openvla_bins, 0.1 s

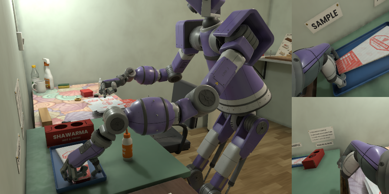R -220 -5 1301, -12 82 -55, -96 -25 -15, 0, tips 21 44 80, 17 47 124, 6 43 74, -10 40 67. L -200 254 758, -5 92 39, 91 -12 40, 37, tips 14 -11 114, 15 -83 115, 6 -43 74, -10 -40 66. Base. Camera 458, -1 -96 -27

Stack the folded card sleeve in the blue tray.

128 128 128 128 128 128 0 128 128 128 128 128 128 128 128 128 128 128 128 128 122 126 128 128 128 102 128 128 128 128 128 128 128 128 128 128 128 128 128 128 128
